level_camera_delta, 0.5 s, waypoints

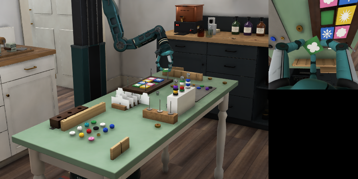R 200 538 2134, 9 100 -2, -33 4 94, 53, tips 0 -36 152, 28 16 151, -31 18 152. Base. Camera 644, -1 30 95, 100 2 0

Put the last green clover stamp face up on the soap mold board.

R437548467499545497485t500509498i494495497m509491496 B500500500
